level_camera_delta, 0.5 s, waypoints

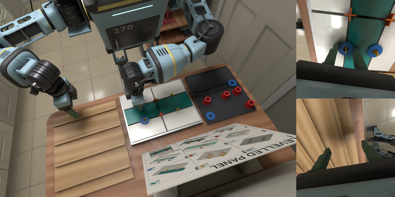R -351 595 321, 1 100 -1, -30 1 95, 81. L -88 662 357, 0 100 0, 17 0 -99, 39. Base. Camera 701, -6 86 50, 100 7 0

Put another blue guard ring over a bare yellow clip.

R500500500 L500503500501500500515 B500500500
